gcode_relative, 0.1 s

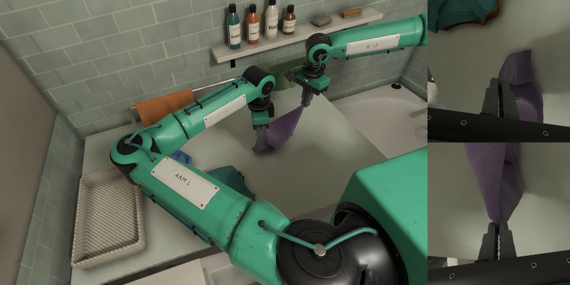R 607 -87 207, 0 3 -100, 96 28 1, 4. L 535 126 210, 3 -5 -100, 95 -30 4, 4. Base. Camera 4 368 820, 66 -10 -74, -29 -95 -13

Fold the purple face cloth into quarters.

T1 G91 G1 X-9.5 Y-5.9 Z9.7 A0.5 B0.0 C-2.1 S2.7
T2 G91 G1 X-1.3 Y-3.7 Z10.2 A-0.1 B0.9 C2.1 S0.0
